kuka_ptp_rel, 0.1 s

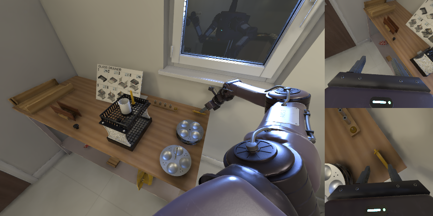R joints 48 85 -72 56 -43 26 -110, 444 -686 73, 46 9 -89, 2 -100 -9, 52. L joints 28 13 -2 122 47 -111 137, 557 285 349, 70 -6 -71, -8 -100 0, 76. Torso joints 780. Base. Head -38 42. Camera 121 -54 677, 58 -45 -68, -61 -79 0

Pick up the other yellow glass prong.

R: PTP_REL {A1 -0.55, A2 -0.48, A3 -0.30, A4 -1.40, A5 1.65, A6 0.67, A7 -1.80}
